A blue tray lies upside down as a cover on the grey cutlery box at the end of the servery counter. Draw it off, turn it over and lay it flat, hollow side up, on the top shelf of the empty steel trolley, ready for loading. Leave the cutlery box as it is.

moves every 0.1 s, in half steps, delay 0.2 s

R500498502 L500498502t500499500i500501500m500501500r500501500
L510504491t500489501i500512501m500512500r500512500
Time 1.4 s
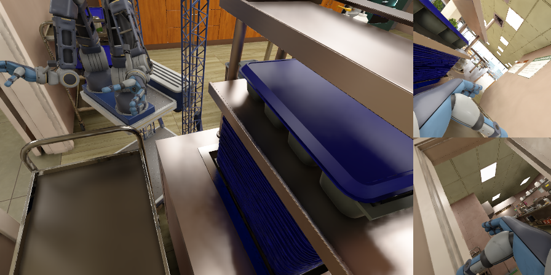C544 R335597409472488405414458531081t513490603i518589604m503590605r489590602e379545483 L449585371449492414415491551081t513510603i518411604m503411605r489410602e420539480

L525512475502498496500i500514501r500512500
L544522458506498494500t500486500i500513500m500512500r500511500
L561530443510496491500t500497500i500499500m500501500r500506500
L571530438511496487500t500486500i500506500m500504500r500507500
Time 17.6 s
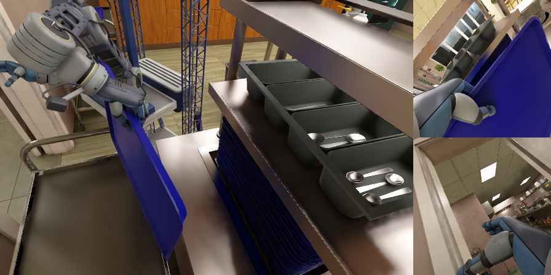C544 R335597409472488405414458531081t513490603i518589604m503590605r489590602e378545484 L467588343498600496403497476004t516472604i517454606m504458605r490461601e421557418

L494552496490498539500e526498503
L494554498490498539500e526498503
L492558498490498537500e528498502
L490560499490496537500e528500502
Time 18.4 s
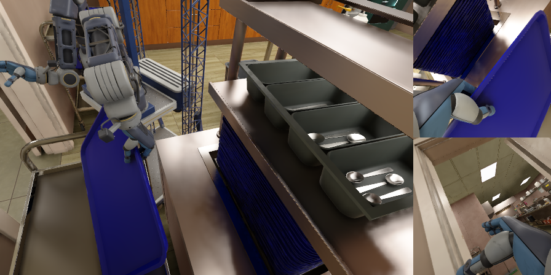C544 R335597409472488405414458531081t513490603i518589604m503590605r489590602e378545484 L461614340451585482418447476004t515472604i517454606m505457605r490460601e432557419

L480570505486498539500e532506500
L480570505484498537500e536510496
L478574505482496537500e538512496
L474576505482496537500e542516494
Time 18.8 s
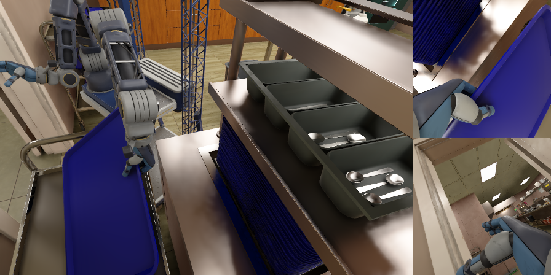C544 R335597409472488405414458531081t513490603i518589604m503590605r489590602e378545484 L456632339429564472438424482004t514471604i517454606m506456605r490458602e438558420

L470576506478496535500e546518493
L468574506476494531500e548522493
L472558504479494525500t499471485i499520490m499511494e544522494
L480540503483496517500e536520494
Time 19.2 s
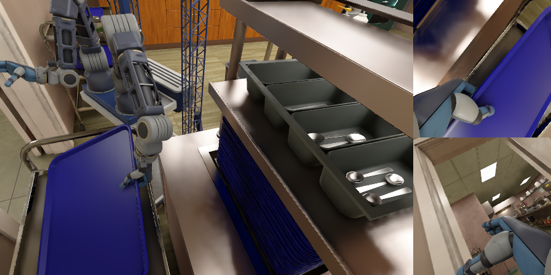C544 R335597409472488405414458531081t513490603i518589604m503590605r489590602e378545484 L450647339419544462456411491004t514471604i517453606m506455605r490458602e446561419

L488520503489498513500e526514495
L494506502t498471485m497513493e518512495
L498498502496500506500e512508497
L500496504494500508500m499512494e510506497
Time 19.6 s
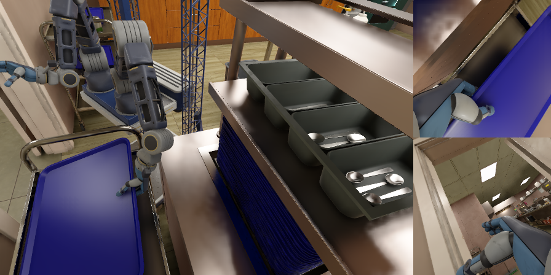C544 R335597409472488405414458531081t513490603i518589604m503590605r489590602e378545484 L446655339416533457464407498004t514471604i518453606m506455605r490457602e450563419

Lm503508497
L500494502496500508500
L500494502497500510500m498513494
Lm500512494
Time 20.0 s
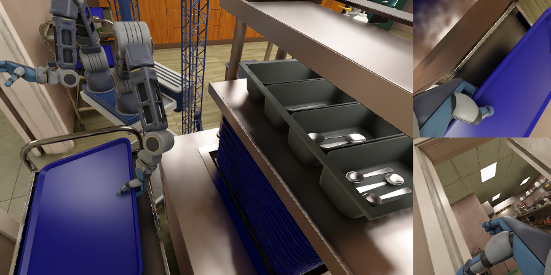C544 R335597409472488405414458531081t513490603i518589604m503590605r489590602e379545484 L446655339416531456466406500005t513470604i518452606m504454606r490457602e450564418

L500494502496500508500
hold
L500496504t499472486m498513493
L500498504
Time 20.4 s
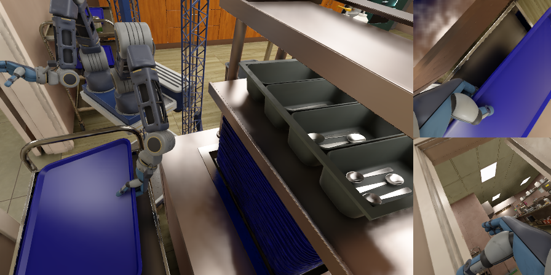C544 R335597409472488405414458531081t513490603i518589604m503590605r489590602e378545484 L445655339415529456468405500005t513470604i518452606m506454606r490457602e451564418

L500506504494498508500t499472486m497514492
L500518504490496509500m496515491
L500530504489494511500
L500538506487494511500m498513493
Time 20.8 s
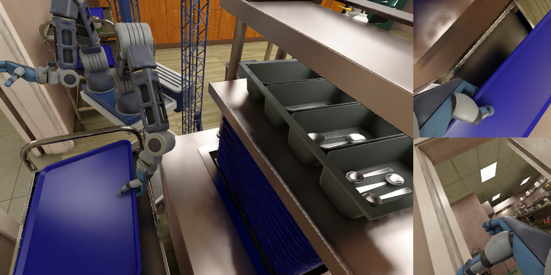C544 R335597409472488405414458531081t513490603i518589604m503590605r489590602e379545484 L445658339415526454469405502004t513471604i518453606m506454605r490457602e453565418

L500542506485494511500
L500542506487494511500
L500542504491496511500
L502540504492498508500
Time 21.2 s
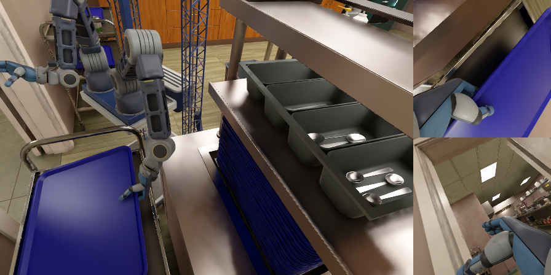C544 R335597409472488405414458531081t513490603i518589604m503590605r489590602e378545484 L445667340416519448473404509004t513471604i518453606m506454605r490457602e461571417

L502528502494500508500
L500516502
hold
hold
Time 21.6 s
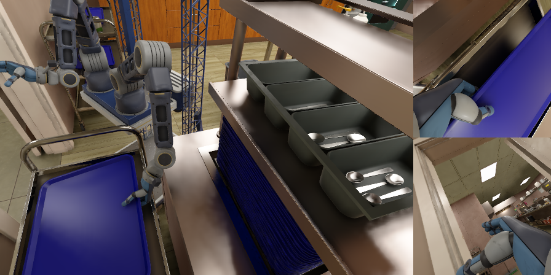C544 R335597409472488405414458531081t513490603i518589604m503590605r489590602e378545484 L446675340416516448475404511005t513471604i518453606m506454605r490457602e465577415

hold
L500498502506500492500t499485495i499511496m498508496r500502499
L500498502513502483500t500501500i500501500m500501500r500501500
L498496502515502483500t500501499i500497500m501497500r500497500
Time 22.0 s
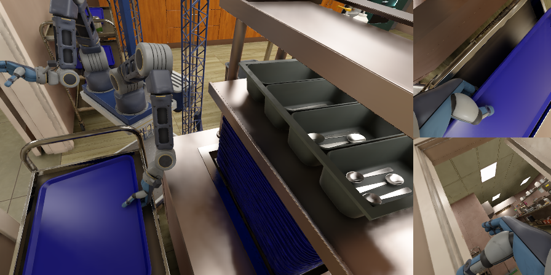C544 R335597409472488405414458531081t513490603i518589604m503590605r489590602e378545484 L446675340417520448472404508005t513471604i517453606m506455605r490457602e463576415

L500498502517500483500t500503499i500495500m502495500r500495500
L500496500517500481500t499509499i500489499m501490499r500489500
L500496500517502481500t499520501i500479499m501479499r500474499
L500496500517502481500t499517501i500476497m499480498r500476498
